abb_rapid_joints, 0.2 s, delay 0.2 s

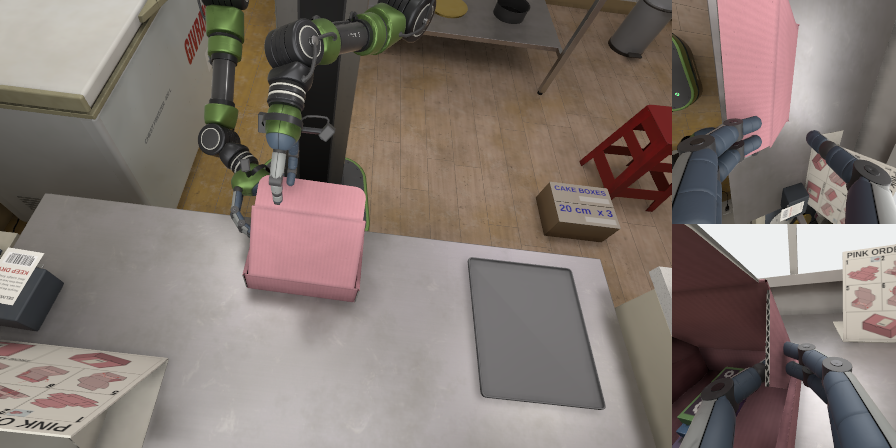R joints 3 -9 66 110 -53 -33, 535 -142 901, 99 10 -14, 10 -100 0, 0, tips 0 -9 142, 12 6 148, -12 8 145. L joints -43 5 103 -38 -56 -139, 529 -78 1045, 39 -5 -92, 91 -13 39, 48, tips 0 33 145, 12 -33 147, -12 -32 147. Torso joints 785. Base. Camera 955 -34 1624, -51 8 -85, 2 100 8
T_ROB_R: MoveAbsJ [3.1,-9.5,66.2,109.8,-52.9,-32.8], vmax, fine, tool0;
T_ROB_R: g_MoveTo 0.0;
T_ROB_R: Set_thumb [0.0,-9.0,142.2];
T_ROB_R: Set_index [11.5,6.3,147.9];
T_ROB_R: Set_middle [-11.5,8.2,145.3];
T_ROB_L: MoveAbsJ [-43.1,4.6,103.0,-38.1,-56.0,-138.9], vmax, fine, tool0;
T_ROB_L: g_MoveTo 48.2;
T_ROB_L: Set_thumb [0.0,33.2,145.3];
T_ROB_L: Set_index [11.5,-32.5,146.6];
T_ROB_L: Set_middle [-11.5,-31.7,146.7];
Set_torso [785.0];
Set_base [0.0,0.0,0.0];

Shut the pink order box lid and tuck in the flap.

T_ROB_R: MoveAbsJ [3.3,-9.4,66.1,109.3,-53.1,-32.8], vmax, fine, tool0;
T_ROB_R: Set_thumb [0.0,6.9,133.2];
T_ROB_R: Set_index [11.5,-19.7,132.9];
T_ROB_R: Set_middle [-11.5,7.5,145.1];
T_ROB_L: MoveAbsJ [-43.4,3.0,102.1,-39.4,-54.1,-136.7], vmax, fine, tool0;
T_ROB_L: g_MoveTo 48.1;
T_ROB_L: Set_thumb [0.0,33.1,145.9];
T_ROB_L: Set_index [11.5,-32.2,147.2];
T_ROB_L: Set_middle [-11.5,-32.0,146.8];
